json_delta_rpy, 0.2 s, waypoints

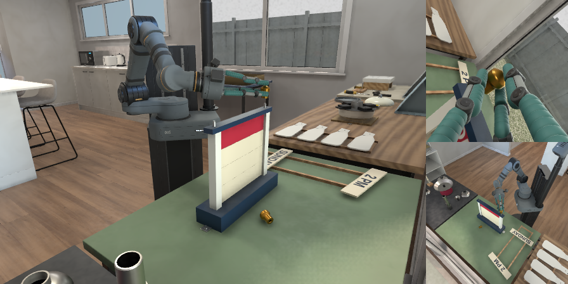R 373 301 351, 2 99 -15, 2 15 99, 27. Base. Camera 1276 29 489, -94 11 -32, 12 99 -2

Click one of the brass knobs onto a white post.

{"arm": {"position": {"x": -2.5, "y": 1.9, "z": -8.0}, "rotation": {"roll": 0.1, "pitch": -1.1, "yaw": 1.0}, "grip": 0.01}}
